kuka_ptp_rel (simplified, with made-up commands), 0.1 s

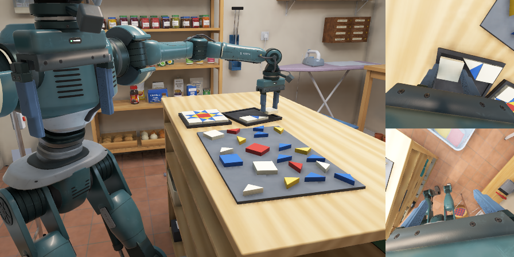R joints 129 55 -101 118 -61 98 -117, 355 -217 253, 0 0 -100, 0 -100 0, 110. L joints 97 85 -106 57 -85 83 -58, 352 695 47, 0 1 -100, -50 -86 -1, 52. Torso joints 404. Base. Camera 725 -475 376, -51 79 -33, 84 54 -2

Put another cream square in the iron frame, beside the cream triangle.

L: PTP_REL {A1 -0.23, A2 -0.07, A3 -0.10, A4 -0.03, A5 0.18, A6 -0.28, A7 0.02}
L: GRIP(44.6)
